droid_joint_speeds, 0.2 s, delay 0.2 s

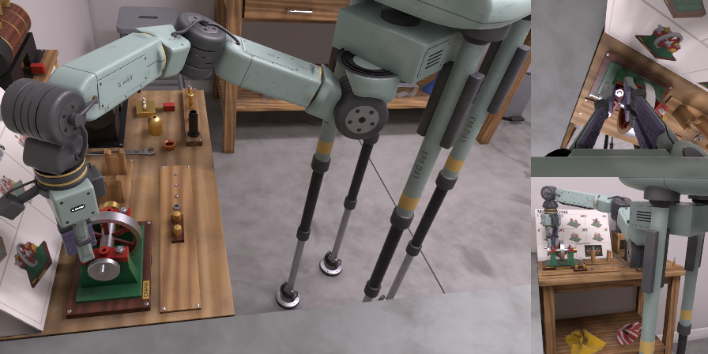R joints 43 109 -89 72 -72 97 36, 823 -58 116, 0 0 -100, -11 -99 0, 13. Torso joints 589. Base. Camera 955 425 666, -56 -51 -65, -73 68 9

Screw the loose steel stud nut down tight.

[0.01, 0.03, -0.04, 0.01, 0.05, -0.04, 0.56, 0.92, 0.000, 0.000, 0.000, 0.00]
